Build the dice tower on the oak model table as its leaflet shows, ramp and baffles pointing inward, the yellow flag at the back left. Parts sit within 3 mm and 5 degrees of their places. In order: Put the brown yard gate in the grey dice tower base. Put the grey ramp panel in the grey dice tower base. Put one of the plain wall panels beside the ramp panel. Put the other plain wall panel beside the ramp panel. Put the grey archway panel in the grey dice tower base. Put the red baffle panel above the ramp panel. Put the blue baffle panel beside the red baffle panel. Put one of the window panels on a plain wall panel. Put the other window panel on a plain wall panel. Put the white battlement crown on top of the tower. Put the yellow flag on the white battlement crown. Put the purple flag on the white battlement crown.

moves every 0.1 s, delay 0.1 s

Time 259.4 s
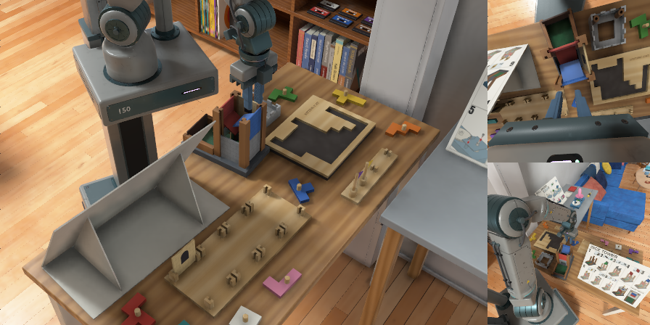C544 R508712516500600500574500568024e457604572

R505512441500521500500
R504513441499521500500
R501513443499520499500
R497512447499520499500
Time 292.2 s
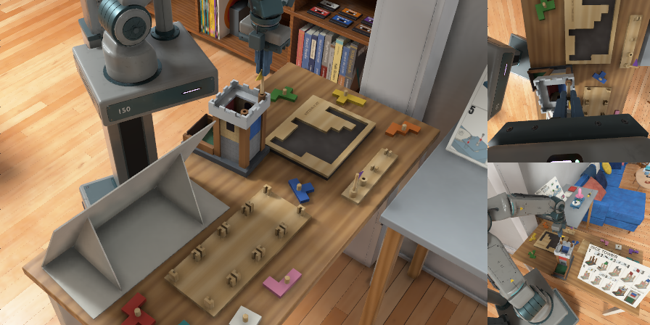C544 R514698533499600498584500446007e467609602

R500504500
R500504500
R500503500
hold
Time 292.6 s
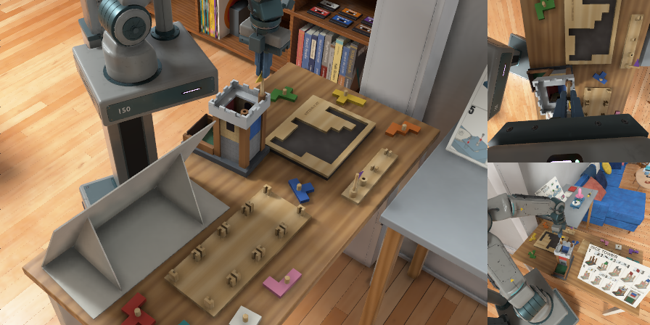C544 R514700533499600498584500446007e468610602

hold
hold
R499503500
R499506500
R500508500e506503501
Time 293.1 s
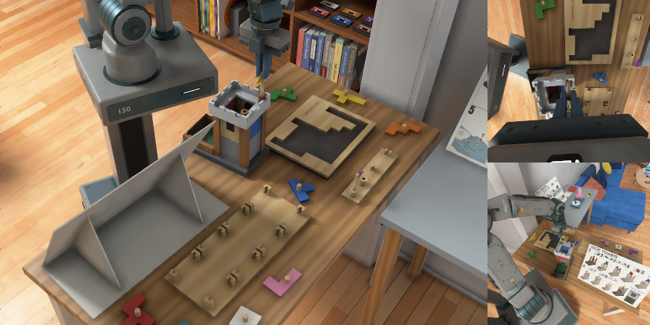C544 R513701532499600498584500446007e468610601

R500508500e507504501
R500508500
R500507500
R500504500
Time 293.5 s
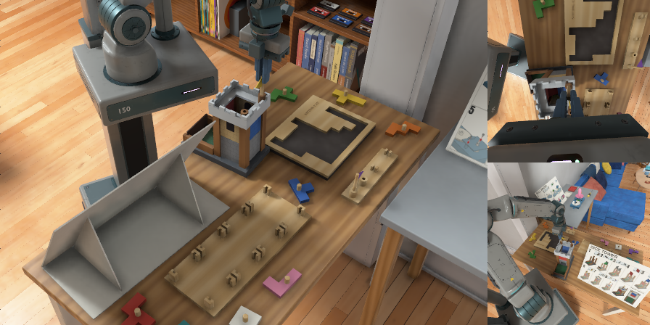C544 R513704533499600498584500446007e470611602

hold
hold
R500500500501499500517
hold
R500500500500500500500
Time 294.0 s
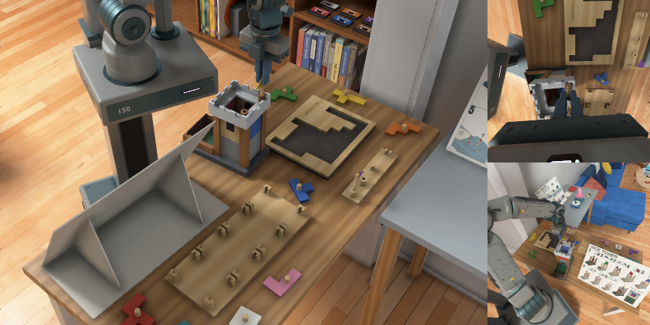C544 R514705533499600499584500446008e471611602

hold
R499500500
hold
hold
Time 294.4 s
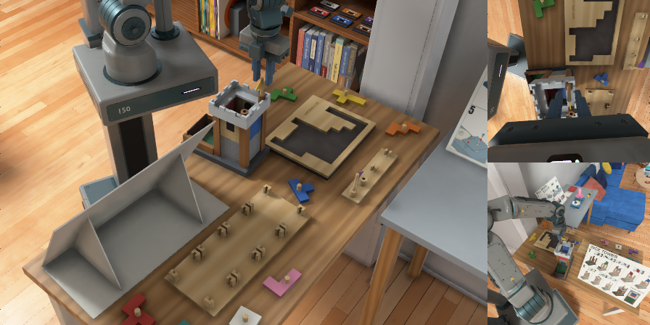C544 R514705533499600499584500446024e471611602

R500500500
hold
R500498500
R500490500
R502481499
R512479491
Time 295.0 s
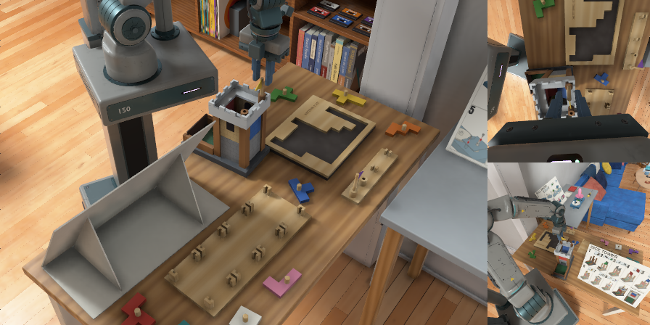C544 R513703533499600499584500446024e470611602

R524485482500501500500
R537501474
R542515470500501500500e547529478
R544523468500502500500e548535474
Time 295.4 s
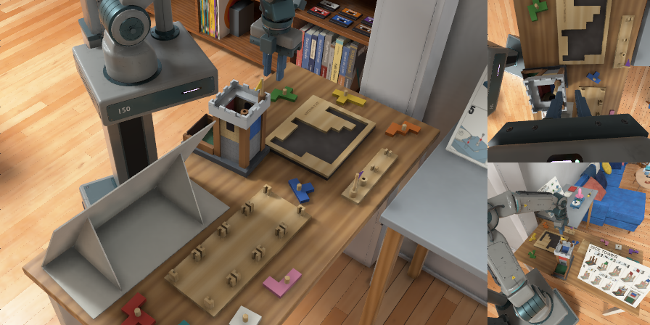C544 R522698527499600499584500445024e476614598

R545525468e544537471
R545526469500502499500e539537468
R544527469e535538467
R543529470500502499500e531540466
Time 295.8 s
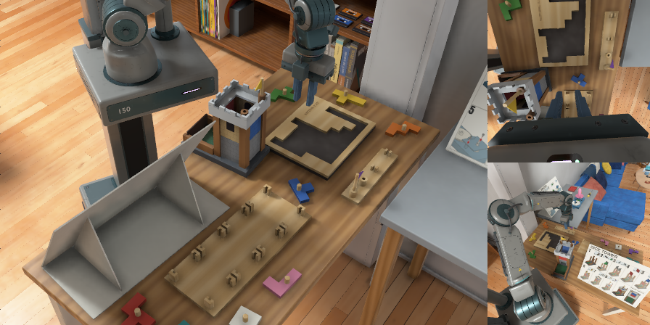C544 R540707514498600499582501443024e494628586

R543532471500502499500e528543464
R542535473500502499500e524544464
R540538475500502498500e521546463
R538541477500502498500
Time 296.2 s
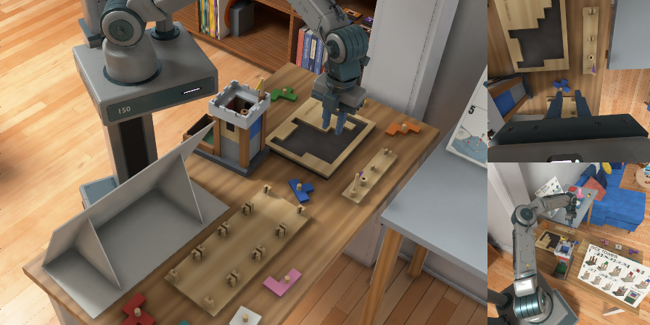C544 R557720503498600500581501441024e506645572

R535542480500503498500
R526538485
R516531491500501499500
R508517496
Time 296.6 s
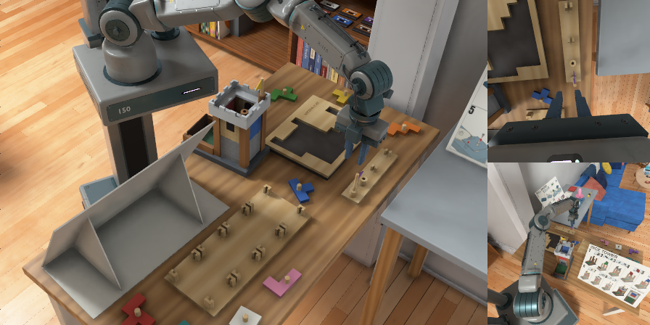C544 R570736495499600500579501439024e511664558

hold
hold
hold
R500500500
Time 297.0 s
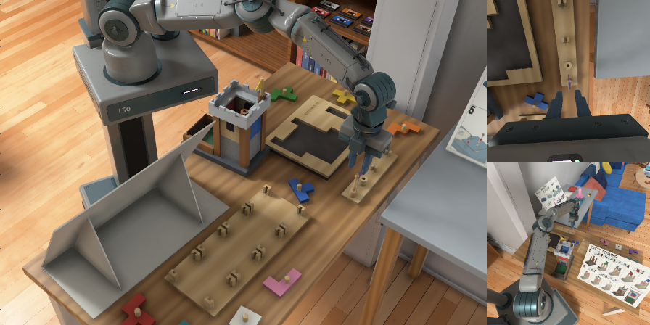C544 R572740493500600500579500438024e511668555

hold
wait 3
R500506499
R501513499500501500500
R501516499
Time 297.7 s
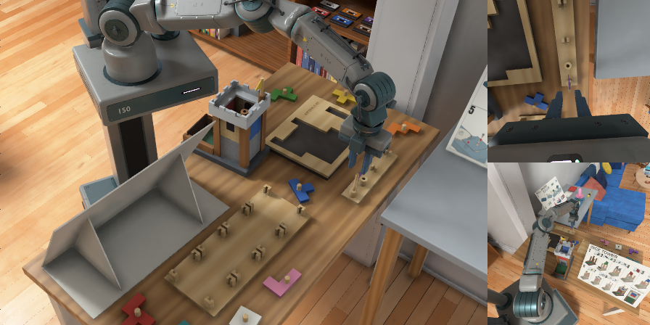C544 R572741493500600500579500439024e511668555

R501513499
R500511500
R499510500
hold
